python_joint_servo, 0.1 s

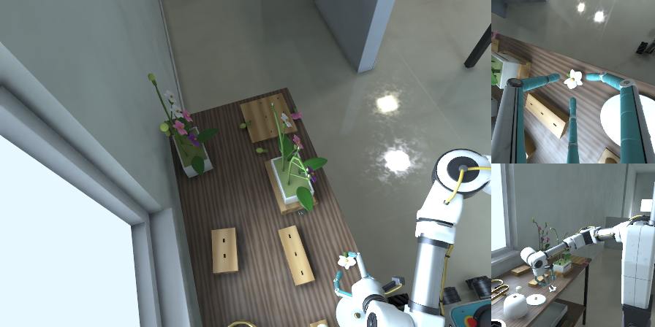R joints 75 33 -98 93 64 -107 -18, 572 -286 59, -9 -56 -82, 13 81 -57, 62, tips 0 -38 200, 33 19 200, -32 18 200. Torso joints 403. Base. Camera 813 -158 1079, 0 -48 -88, -98 19 -10
arm.servo_j([1.307, 0.568, -1.713, 1.614, 1.122, -1.872, -0.311])
arm.gripper.move(0.062)
arm.move_thumb(0.000, -0.038, 0.200)
arm.move_index(0.033, 0.019, 0.200)
arm.move_middle(-0.032, 0.018, 0.200)
torso.move(0.403)
base.move(0.000, 0.000, 0.000)

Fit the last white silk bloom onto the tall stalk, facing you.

arm.servo_j([1.322, 0.584, -1.771, 1.602, 1.138, -1.805, -0.320])
arm.move_thumb(0.000, -0.037, 0.200)
torso.move(0.404)
